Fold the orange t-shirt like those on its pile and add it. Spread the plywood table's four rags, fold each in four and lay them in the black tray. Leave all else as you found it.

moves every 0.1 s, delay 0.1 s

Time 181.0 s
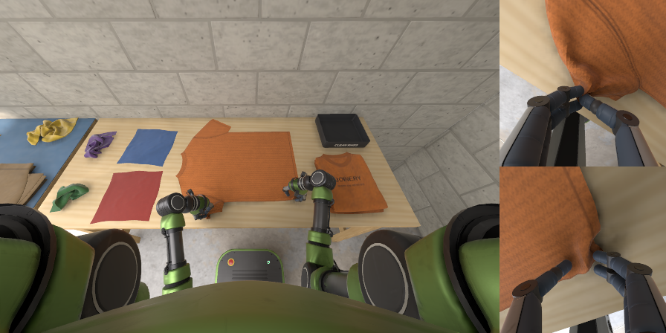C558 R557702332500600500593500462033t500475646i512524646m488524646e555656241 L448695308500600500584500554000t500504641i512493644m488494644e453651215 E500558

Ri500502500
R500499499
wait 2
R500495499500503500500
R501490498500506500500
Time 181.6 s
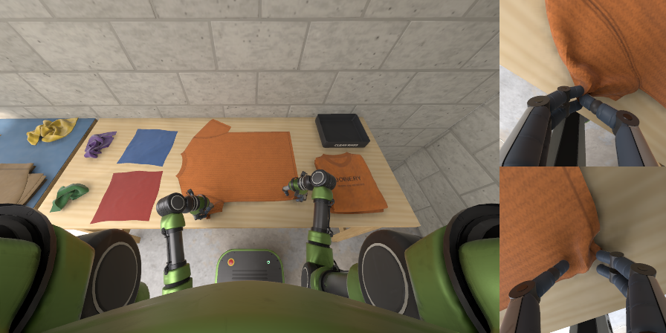C558 R557701331500600500592500462040t500471646i512528646m488527646e555656241 L448695308500600500584500554000t500504641i512493644m488494644e453651215 E500558

R502485497500512500500
R504483497500517500500
R505486497500521500500
R506490497500522500500t500501500
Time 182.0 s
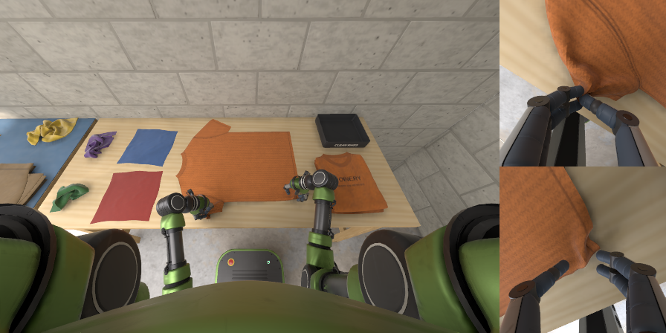C558 R558697331500600500585500448040t500471646i512528646m488527646e555656239 L448695308500600500584500554000t500504641i512493644m488494644e453651215 E500558

R506494497500523500500i500499500m500499500
R506497498500523500500m500500501
R506498498500523500500t500504499i500497500m500497500
R506499498501523500500t500501500i500500501m500499500
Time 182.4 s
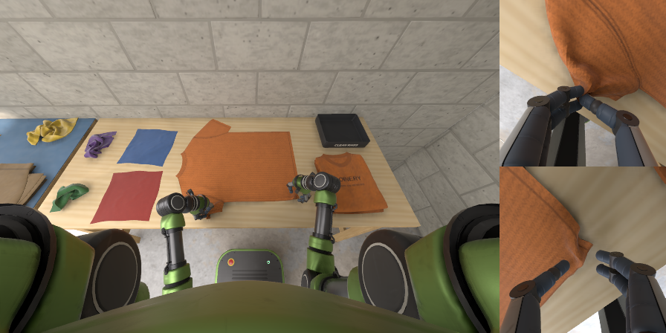C558 R560695330500600499572500431038t500472646i512527646m488527647e554655236 L448695308500600500584500554000t500504641i512493644m488494644e453651215 E500558

R506498498501523499500i500499500m500499500
R505499498501523499500t500501500m500499500
R504500498500522500500t500501500
R503500498500522500500i500499500
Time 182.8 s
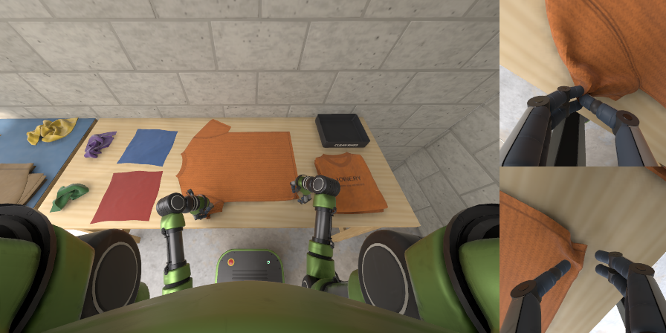C558 R561695330500600500552500415035t500474646i512526647m488526647e553655232 L448695308500600500584500554000t500504641i512493644m488494644e453651215 E500558

R502501498500522500500
R501502498500523500500
R501503498500523500500i500499500
R501504499501522500500
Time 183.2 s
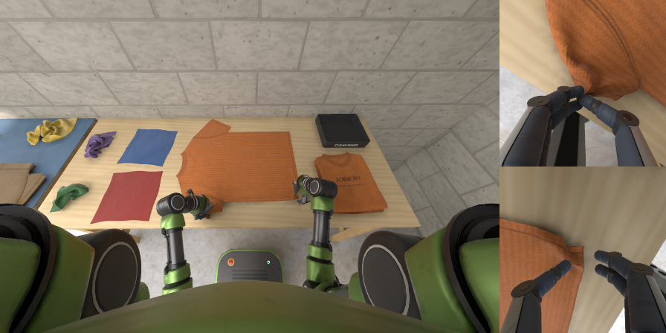C558 R562696330500600500530500405034t500474645i512525647m488525647e553654230 L448695308500600500584500554000t500504641i512493644m488494644e453651215 E500558

R501503499501519499500
R500503499501516499500
R500502499
R500501500500505500500
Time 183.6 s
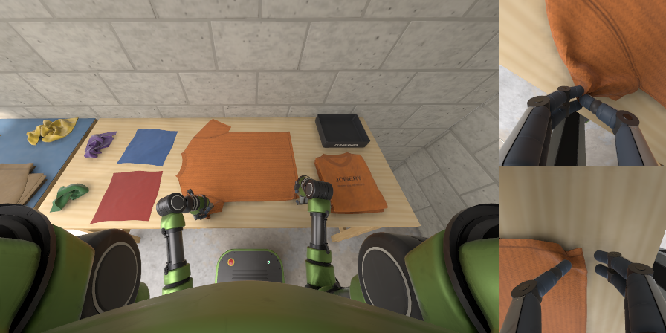C558 R562697330500600500510500401034t500474645i512525647m488525647e554654227 L448695308500600500584500554000t500504641i512493644m488494644e453651215 E500558

hold
hold
hold
R499502499
R499504499
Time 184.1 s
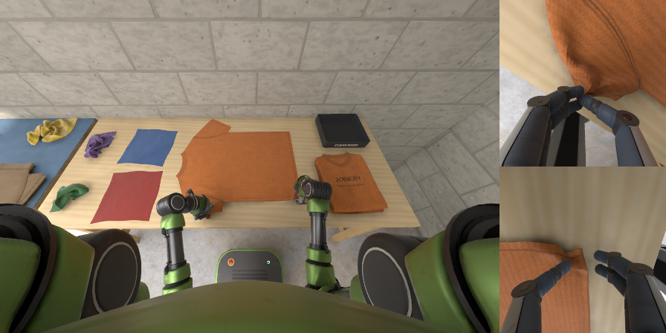C558 R562697330500600500507500400034t500474645i512525647m488525647e554654227 L448695308500600500584500554000t500504641i512493644m488494644e453651215 E500558

R498508500500499500500
R497511501
R496513502500498500500
R496513502500498500500
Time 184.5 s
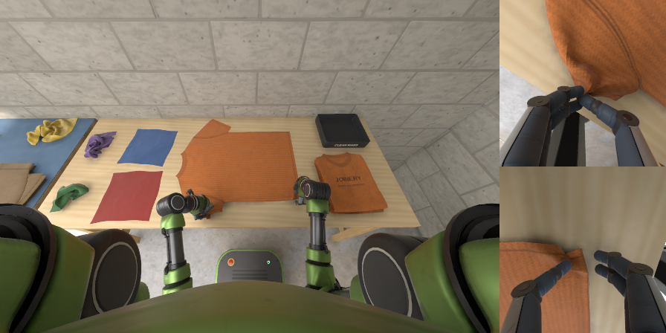C558 R562699330500600500508500400034t500474645i512525647m488525647e554654227 L448695308500600500584500554000t500504641i512493644m488494644e453651215 E500558

R497511502500498500500
R498509501
R498506500500499500500
hold
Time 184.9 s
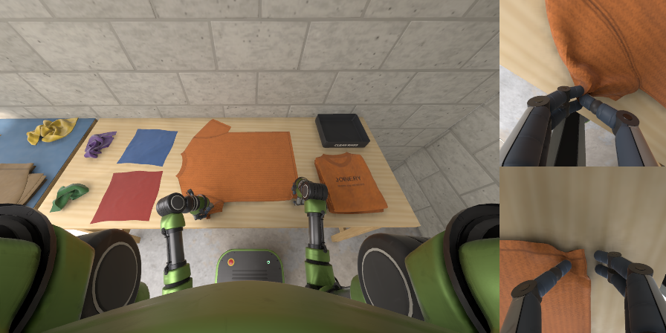C558 R561703331500600500510500400033t500475645i512525647m488525647e554654228 L448695308500600500584500554000t500504641i512493644m488494644e453651215 E500558

R499503499
Rt500498501
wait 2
R500503499t500501500i500498499m500498499
Rt500506498i500494498m500494498
R500503500t500503501i500495500m500495500
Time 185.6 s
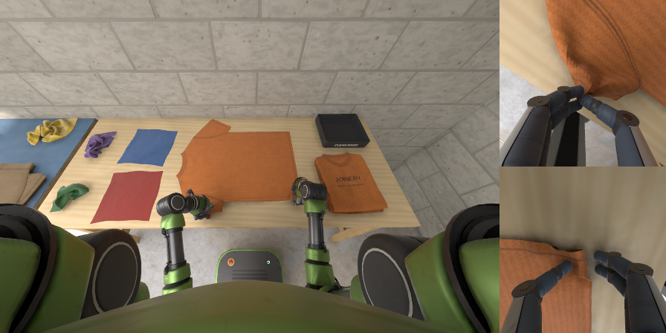C558 R561703331500600501510501401029t500477644i512523646m488523646e554654228 L448695308500600500584500554000t500504641i512493644m488494644e453651216 E500558

Rt500503501
R500502500i500498501m500497501
R500503500t500503501i500496501m500496501
R500503500t500503501i500496500m500495500
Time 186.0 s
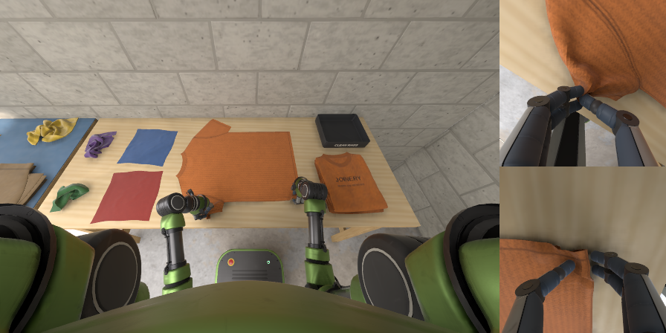C558 R561703332500600501510501401022t500480645i512520646m488520647e555654228 L448695308500600500584500554000t500504641i512493644m488494644e453651216 E500558

R500503500t500504501i500495500m500495500
R500503500t500504501i500495500m500495500
Rt500506498i500495498m500495498
Rt500515493i500488495m500488495
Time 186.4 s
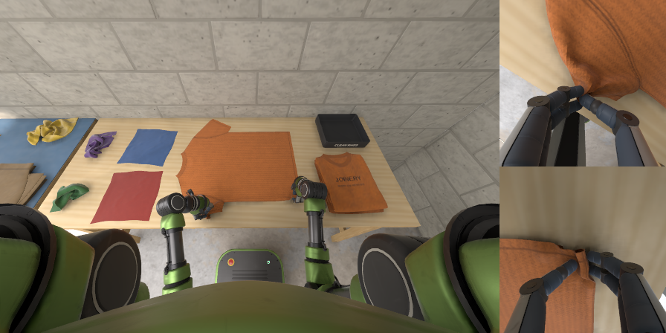C558 R561703332500600501510501401013t500484646i512514647m488514647e555654229 L448695308500600500584500554000t500504641i512493644m488494644e453651215 E500558

R501503499t500523488i500482492m500481492
R501502501t500520489i500484493m500483493
Rt500515493m500488495
R500500501m500488495
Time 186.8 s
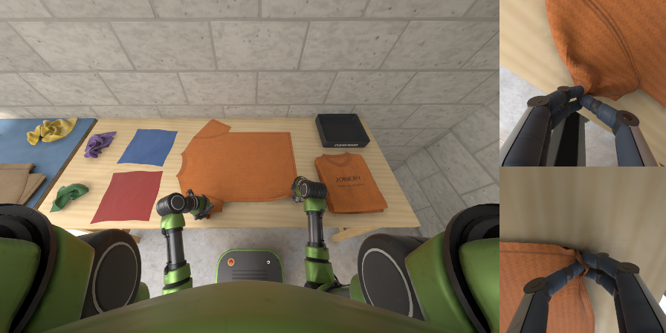C558 R561704332500600500510500401000t500494641i512507644m488506643e555654229 L448695308500600500584500554000t500504641i512493644m488494644e453651215 E500558

Ri500487495
Rt500515492i500486494
Rm500487494
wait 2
R500497500 L500496503
R500494501499499500500 L500491507
R500489504497499500500 L500485514
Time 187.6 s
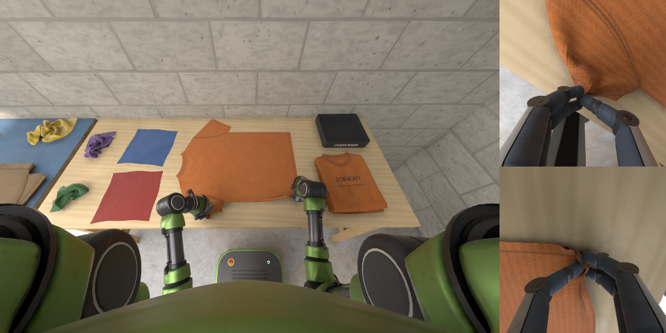C558 R561703333500600500510500401000t500494641i512507644m488506644e555655230 L448695308500600500584500554000t500504641i512493644m488494644e453651216 E500558

R500485506496498500500 L500481519
R500483508495498500500 L500479524
R500482509495498500500 L500478526
R501483510495499500500 L499479527
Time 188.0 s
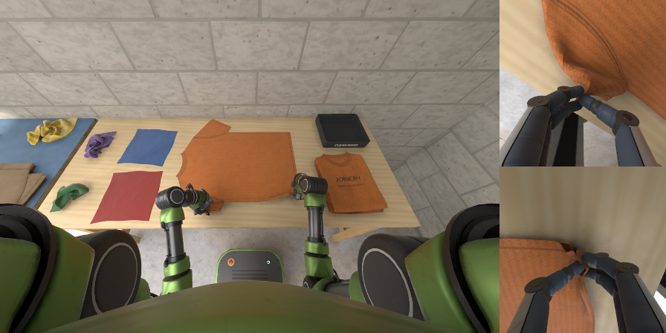C558 R561700334500600496512496401000t500494641i512507644m488505644e555655234 L448690314500600500584500554000t500504641i512493644m488494644e451653222 E500558

R501484511495499500500 L499480527
R501486512494499500500 L500481529
R500486513493498500500 L500482529498500500500
R500487514493498500500 L500483530497500500500
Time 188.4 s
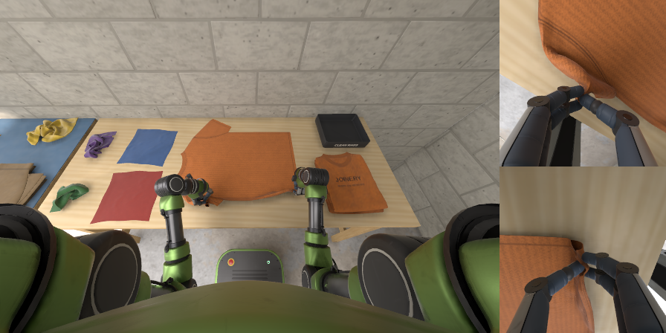C558 R561695338500600491513491401000t500494641i512507644m488505644e556656241 L448684322500600500584500554000t500504641i512493644m488494644e448655232 E500558

R500487515493498500500 L499484530496500500500
R501488516493498501500 L500485531496500500500
R501489517492499501500 L500486532496500500500
R501490518492499501500 L500487532496500500500
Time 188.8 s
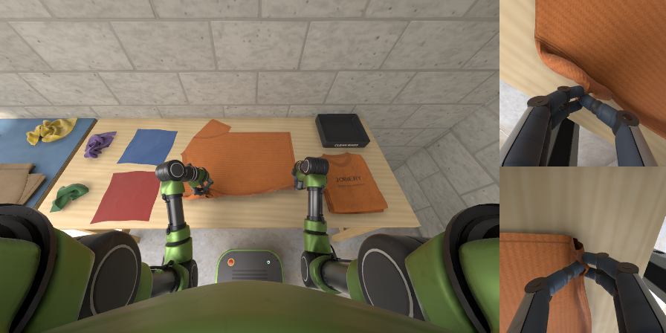C558 R561691343500598482516482403000t500494641i512507644m488505644e557655254 L448678333500600496584502554000t500504641i512493644m488494644e445656249 E500558

R501492518492499500500 L500489533496500500500
R501494519492498500500 L499493533495500500500
R501497519492498500500 L499497534495500500500
R501499519492498500500 L500501534494500500500
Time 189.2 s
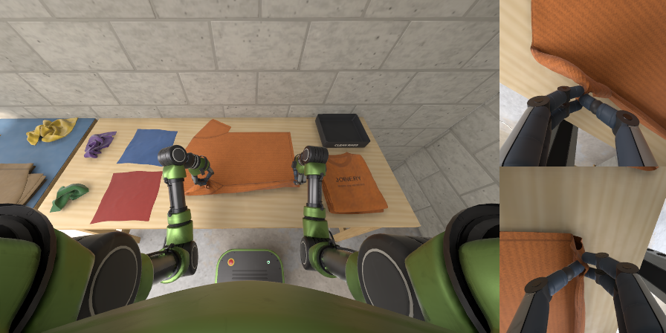C558 R561689348500597474517474405000t500494641i512507644m488505644e558654262 L448676342500600491584505554000t500504641i512493644m488494644e444655259 E500558

R500501519492499500500 L500504533493500500500
R500503519493499501500 L500507533493500500500
R500504518493499501500 L500509532493500500500
R501505518493499501500 L500511532493500500500
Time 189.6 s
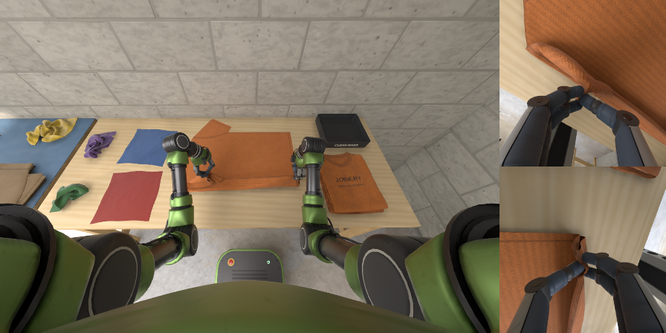C558 R562689354500594465519466408000t500494641i512507644m488505644e558651273 L448677353500599484584509553000t500504641i512493644m488494644e442652272 E500558

R501506518492498500500 L499513531493500500500
R501507517492498500500 L499514531493500500500
R501507517492499500500 L499515530493500500500
R501508516492500500500 L500517529494500500500
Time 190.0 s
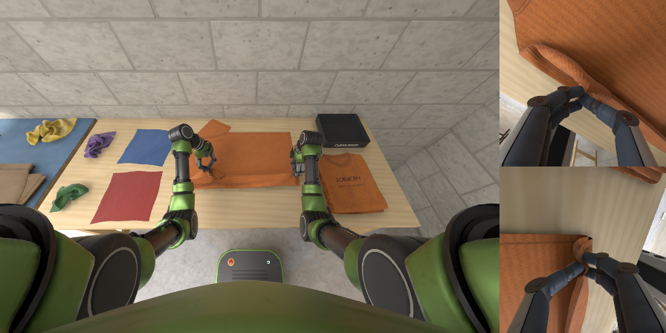C558 R562691359500591458520458411000t500494641i512507644m488505644e559648282 L448681363500597475584513552000t500504641i512493644m488494644e442647284 E500558

R501509516493500500500 L500518528494500500500
R500511515493500500500 L500520527494500500500
R500512514493500500500 L500521527494500500500
R501513513493500500500 L500523525494500500500
